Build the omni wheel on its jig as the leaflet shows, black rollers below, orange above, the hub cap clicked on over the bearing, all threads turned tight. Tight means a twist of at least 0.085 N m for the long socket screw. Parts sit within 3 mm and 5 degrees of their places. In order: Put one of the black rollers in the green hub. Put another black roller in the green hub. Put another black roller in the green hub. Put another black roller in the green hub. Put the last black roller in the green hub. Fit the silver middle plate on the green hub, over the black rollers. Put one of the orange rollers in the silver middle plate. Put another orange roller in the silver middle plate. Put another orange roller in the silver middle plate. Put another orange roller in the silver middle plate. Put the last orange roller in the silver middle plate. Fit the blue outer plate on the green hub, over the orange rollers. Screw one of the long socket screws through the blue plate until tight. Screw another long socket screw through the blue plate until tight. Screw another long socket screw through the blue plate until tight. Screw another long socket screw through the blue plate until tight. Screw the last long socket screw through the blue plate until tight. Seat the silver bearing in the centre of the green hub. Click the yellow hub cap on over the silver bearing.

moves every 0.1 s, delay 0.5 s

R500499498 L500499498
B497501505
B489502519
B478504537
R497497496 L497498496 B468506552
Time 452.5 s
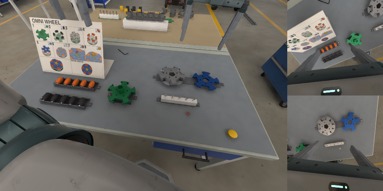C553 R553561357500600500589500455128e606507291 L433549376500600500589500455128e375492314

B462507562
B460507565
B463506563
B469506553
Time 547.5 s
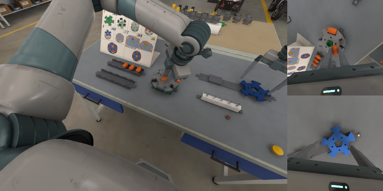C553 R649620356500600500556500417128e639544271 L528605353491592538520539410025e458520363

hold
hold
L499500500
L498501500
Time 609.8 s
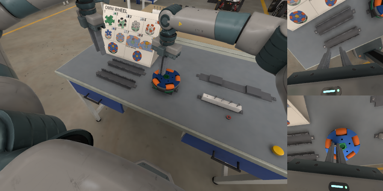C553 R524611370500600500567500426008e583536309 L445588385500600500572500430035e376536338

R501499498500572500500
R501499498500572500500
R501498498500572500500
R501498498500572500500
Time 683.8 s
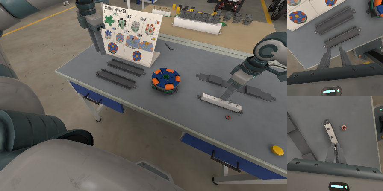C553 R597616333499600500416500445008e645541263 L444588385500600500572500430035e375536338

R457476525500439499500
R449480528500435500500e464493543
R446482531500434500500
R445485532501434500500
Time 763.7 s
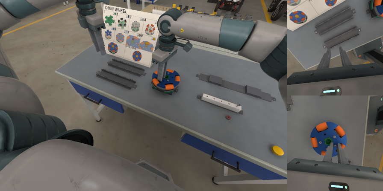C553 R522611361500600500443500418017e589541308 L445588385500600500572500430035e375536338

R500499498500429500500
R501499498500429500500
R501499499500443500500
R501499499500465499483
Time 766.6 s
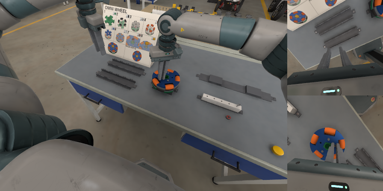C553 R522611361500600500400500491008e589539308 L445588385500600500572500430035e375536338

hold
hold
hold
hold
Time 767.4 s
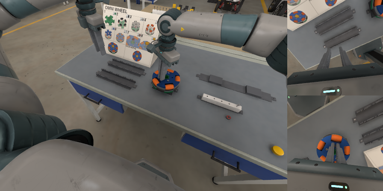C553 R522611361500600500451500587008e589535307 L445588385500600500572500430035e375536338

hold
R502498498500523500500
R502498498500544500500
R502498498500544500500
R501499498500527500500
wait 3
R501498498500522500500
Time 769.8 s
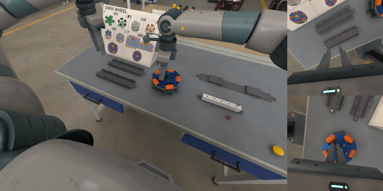C553 R522611361500600500532500595008e588533307 L445588385500600500572500430035e375536338

R501497499500499500500
R501494498500498500500
R506489497500492500500
R514484493500483500500
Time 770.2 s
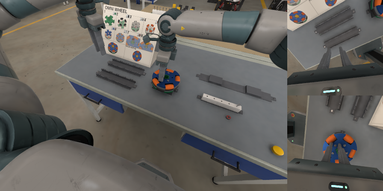C553 R522611361500600500533500594022e588533307 L445588385500600500572500430035e375536338

R527481488500472500500
R542480482500461501500
R556484477500455501500
R565489474500451500500
R569494472500450500500
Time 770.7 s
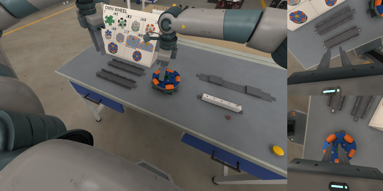C553 R523609360500600500528500596022e588532307 L445588385500600500572500430035e376536338

R570498471500450499500
R570501471499450499500
R570503471499450499500
R570505471499450500500e549510456
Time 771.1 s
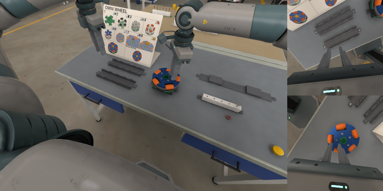C553 R538603355500600500483500599022e601530301 L445588385500600500572500430035e376536338

R570506471499450500500
R570508471500450500500
R569510472500450499500
R568512473500450499500
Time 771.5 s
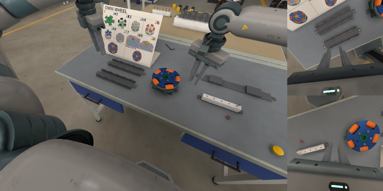C553 R561603346500600501431500572022e621532289 L445588385500600500572500430035e375536338

R564514474500450499500
R556515477499453500500
R545516480499459500500
R533514486500470500500
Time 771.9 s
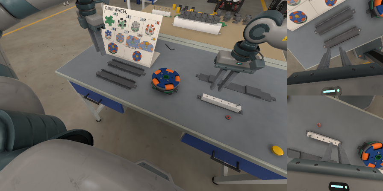C553 R585605336499600500402499521022e638535273 L444588385500600500572500430035e375536338

R520511491500482499500
R510507495500491499500
hold
hold
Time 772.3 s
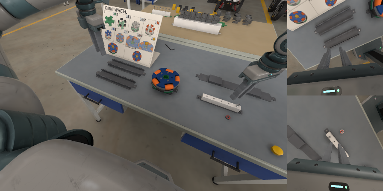C553 R606610328499600500406500465022e649541256 L444588385500600500572500430035e375536338

hold
hold
hold
hold
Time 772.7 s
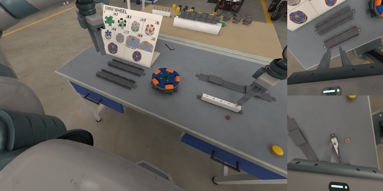C553 R613614325500600500416500445022e653544250 L444588385500600500572500430035e375536338

R500499500
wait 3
R500502499
R499504498
R499506498
R500506499
R500508499
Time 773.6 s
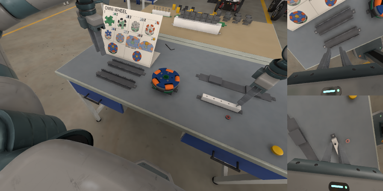C553 R613614326500600500417500445022e653544250 L444588385500600500572500430035e375536338

R500510499e500502500
R500510498
R500507499
R500503499
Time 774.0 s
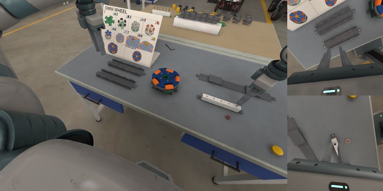C553 R613616326500600500417500445022e653545250 L444588385500600500572500430035e375536338

R500501499500500500478
hold
hold
hold
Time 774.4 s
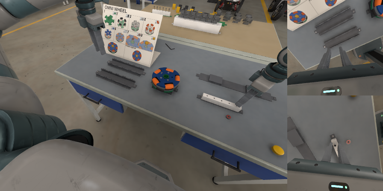C553 R613618326500600500417500445022e653545250 L444587385500600500572500430035e375536338

R500499499
R500496499
R500491499
R500482499
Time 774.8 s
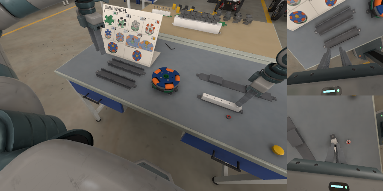C553 R613619326500600500417500445008e653545251 L444587385500600500572500430035e375536338

R500475499
R499469500501496500500
R496467501500489501500
R486467506500474500500
R474468512500459500500
R459472519500445500500
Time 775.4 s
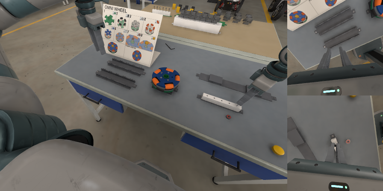C553 R613615326500600500417500445008e652544250 L444587385500600500572500430035e375536338

R449475524500437500500e474487544
R441480528500433500500
R438483530500432500500
R436486530500433500500
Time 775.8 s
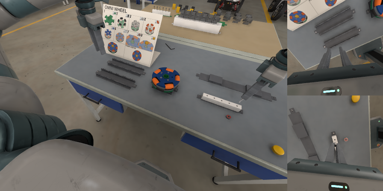C553 R610605327500600500428500431008e652539251 L444587385500600500572500430035e375536338

R436488530500433500500
R435490530501432500500
R435493531501432500500
R435495531501432501500e448500544
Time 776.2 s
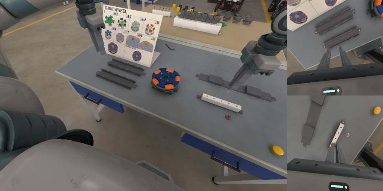C553 R593597336500600500493500400008e644536264 L444588385500600500572500430035e375536338

R436498531501432500500
R439502529501432500500
R444507526501433500500
R454513521501440500500
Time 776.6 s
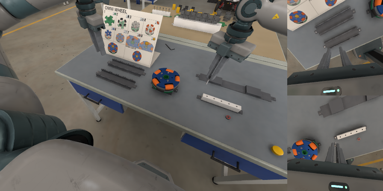C553 R571594346500600500567500426008e630535282 L444588385500600500572500430035e375536338

R466516516501449501500
R479515509501466500500
R489510504501480500500
R496505501
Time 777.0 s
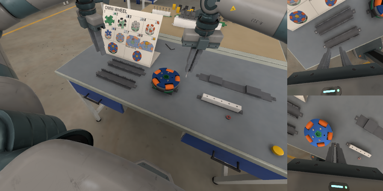C553 R549593357500600499600500497008e612535296 L445588385500600500572500430035e375536338

R499502499
hold
hold
hold
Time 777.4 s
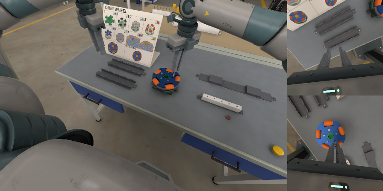C553 R538599362500600500587500550008e600539303 L445588385500600500572500430035e375536338

R501499499500492500500
R501500499500486500500
R501501499500487500500
R501502499
R501503499
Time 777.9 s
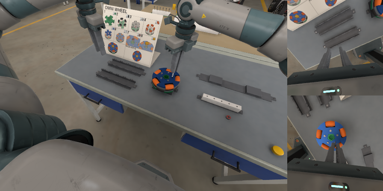C553 R537600363500600500584500554008e599540304 L445588385500600500572500430035e375536338

R500505499
R500504498
R500503498
hold
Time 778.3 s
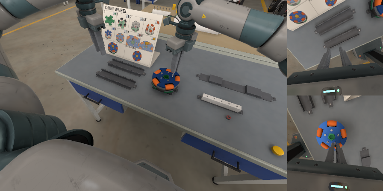C553 R537600363500600500578500563008e599540304 L445588385500600500572500430035e375536338

R501500499
hold
hold
R500501499
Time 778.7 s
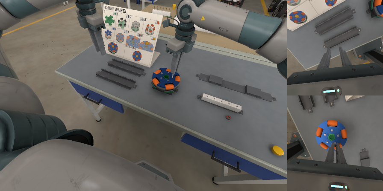C553 R537602363500600500576500565008e599541304 L445588385500600500572500430035e375536338

R500504498
R500508498
R500512498
R501515499
R501516499
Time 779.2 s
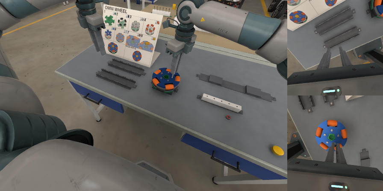C553 R537602363500600500576500564008e599542304 L445588385500600500572500430035e375536338

R501512499
R500508498500504500500
R500503498500523501500
R500501498500546501500
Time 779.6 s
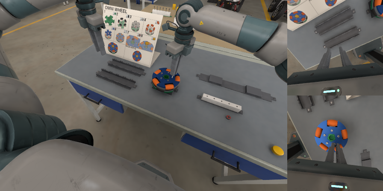C553 R537606363500600500576500564008e599543304 L445588385500600500572500430035e375536338

R500500498500563501500
R500500499500570500500
R500500499500572500500
R500500499500572500500
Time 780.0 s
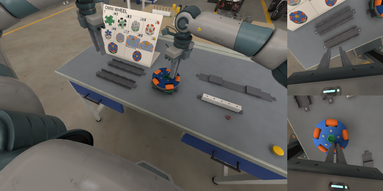C553 R537610363500600500578500562008e599546304 L445588385500600500572500430035e375536338

R500499499500572501500
R500499499500572501500
R500499499500572501500
R501499498500572500500
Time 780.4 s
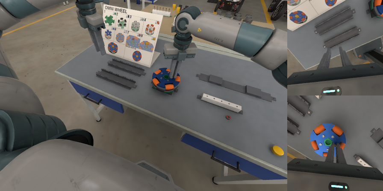C553 R537610363500600500600500496008e599546304 L445588385500600500572500430035e375536338

R501499498500572500500
R501499498500572500500
R501499498500573500500
R501499498500573500500
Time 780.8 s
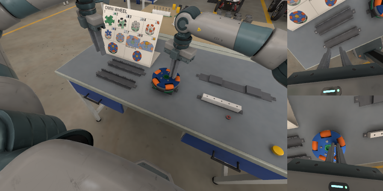C553 R537610363500600500563500422008e599546304 L445588385500600500572500430035e375536338

R501499498500572500500
R500499498500572500500
R500499498500572500500
R500499498500572500500
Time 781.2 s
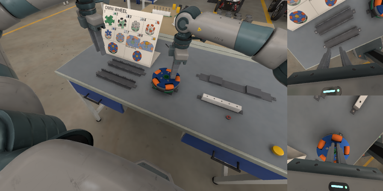C553 R537610363500600500483500402008e599545304 L445588385500600500572500430035e375536338

R500499498500572500500e497494501
R500499498500572500500
R500499498500572500500
R500499498500572500500
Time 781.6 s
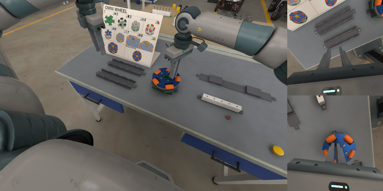C553 R537610363500600500414500449008e599545304 L445588385500600500572500430035e375536338

R500499498500572500500
R500499498500572500500
R500499498500572501500
R500499498500572501500
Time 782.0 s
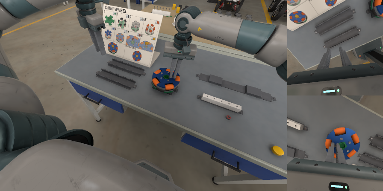C553 R537610363500600500405500531008e599543304 L445588385500600500572500430035e375536338

R500499498500572501500
R500499498500556500500
R500499498500533500510
R500499498500497500509
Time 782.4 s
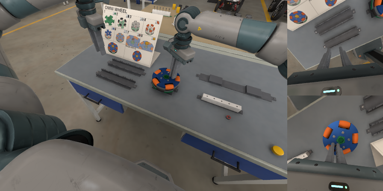C553 R537610363500600500461500592008e599541304 L445588385500600500572500430035e375536338

R501499499500465500500
R501499499500442500500
R501499499500432500500
R500499499500430500500
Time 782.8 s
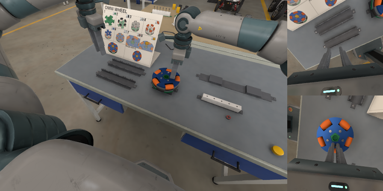C553 R537610363500600500535500594011e599540304 L445588385500600500572500430035e375536338

R500499499500430500500
R500499499500430500500
R501499499500430500500
R501499499501430500500
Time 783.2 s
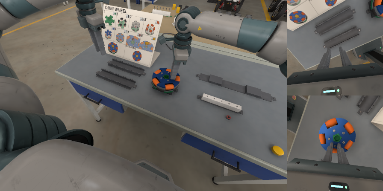C553 R537610363500600500497500600017e599540304 L445588385500600500572500430035e375536338

R501499498501430500500
R500499498501430500500
R500499498500429500500
R500499499500429500500
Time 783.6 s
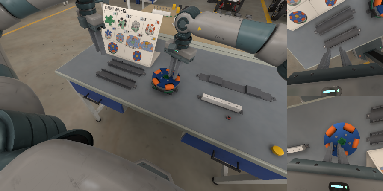C553 R537610363500600500424500565017e599542304 L445588385500600500572500430035e375536338

R500499499500430500500
R500499499500430500500
R500499498500430500500
R501499499500430500500
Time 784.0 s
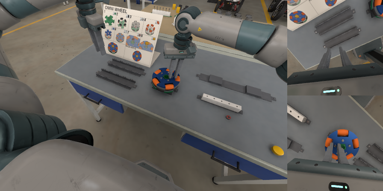C553 R537610363500600500401500488017e599543304 L445588385500600500572500430035e375536338

R501499499500430500500
R501499499500430500500
R500499498500430500500
R500499498500430500500
